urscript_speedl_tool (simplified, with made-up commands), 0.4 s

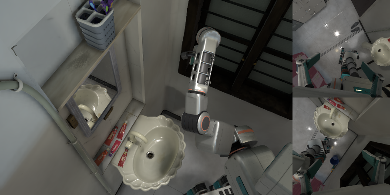R 237 1023 707, 0 100 0, -28 0 96, 144. L 197 1024 -217, 0 100 0, -29 0 96, 144. Camera 2472, -2 87 50, 100 2 0

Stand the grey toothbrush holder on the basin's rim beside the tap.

right: speedl(in_tool([-0.001, 0.000, -0.033, 0.00, 0.00, 0.00]), a=5)
right: rq_move(0)
left: speedl(in_tool([-0.001, 0.000, -0.035, 0.00, 0.00, 0.00]), a=5)
left: rq_move(0)
